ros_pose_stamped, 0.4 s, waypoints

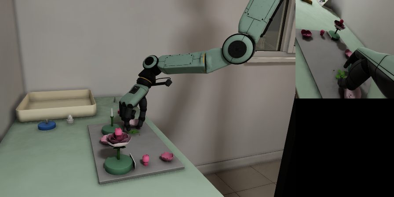R 557 -118 46, 0 0 -100, 69 72 0, 26, tips 19 25 149, 19 87 150, 8 52 90, -14 48 80. Camera 510 713 387, -1 -96 -26, -100 0 2
pose: {position: {x: 0.5570, y: -0.1185, z: 0.0457}, orientation: {x: -0.374, y: -0.927, z: -0.001, w: 0.001}}
gripper: {position: 0.0262}
thumb: {thumb_x: 0.0194, thumb_y: 0.0247, thumb_z: 0.1486}
index: {index_x: 0.0194, index_y: 0.0875, index_z: 0.1500}
middle: {middle_x: 0.0080, middle_y: 0.0524, middle_z: 0.0895}
ring: {ring_x: -0.0136, ring_y: 0.0484, ring_z: 0.0799}

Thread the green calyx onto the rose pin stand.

pose: {position: {x: 0.5569, y: -0.1185, z: 0.0288}, orientation: {x: -0.377, y: -0.926, z: -0.001, w: 0.001}}
gripper: {position: 0.0266}
thumb: {thumb_x: 0.0195, thumb_y: 0.0246, thumb_z: 0.1486}
index: {index_x: 0.0191, index_y: 0.0878, index_z: 0.1500}
middle: {middle_x: 0.0076, middle_y: 0.0532, middle_z: 0.0895}
ring: {ring_x: -0.0136, ring_y: 0.0484, ring_z: 0.0800}
